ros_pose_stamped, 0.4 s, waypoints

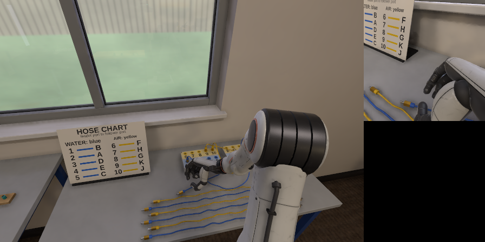R 529 10 55, -14 51 -85, 96 26 -1, 10, tips 24 44 154, 25 89 157, 9 62 105, -14 57 94, -30 55 84. Base. Camera 29 140 775, 82 -15 -56, -18 -98 0
pose: {position: {x: 0.5293, y: 0.0097, z: 0.0554}, orientation: {x: -0.584, y: -0.763, z: -0.165, w: 0.221}}
gripper: {position: 0.0104}
thumb: {thumb_x: 0.0243, thumb_y: 0.0438, thumb_z: 0.1543}
index: {index_x: 0.0248, index_y: 0.0892, index_z: 0.1568}
middle: {middle_x: 0.0091, middle_y: 0.0618, middle_z: 0.1054}
ring: {ring_x: -0.0137, ring_y: 0.0569, ring_z: 0.0940}
little: {little_x: -0.0304, little_y: 0.0554, little_z: 0.0843}
base: {forward: 0.0000, left: 0.0000, turn_left: 0.000}

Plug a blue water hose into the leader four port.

pose: {position: {x: 0.5244, y: 0.0259, z: 0.0302}, orientation: {x: -0.575, y: -0.770, z: -0.163, w: 0.223}}
gripper: {position: 0.0103}
thumb: {thumb_x: 0.0244, thumb_y: 0.0439, thumb_z: 0.1543}
index: {index_x: 0.0248, index_y: 0.0895, index_z: 0.1568}
middle: {middle_x: 0.0090, middle_y: 0.0621, middle_z: 0.1052}
ring: {ring_x: -0.0138, ring_y: 0.0569, ring_z: 0.0941}
little: {little_x: -0.0302, little_y: 0.0554, little_z: 0.0843}
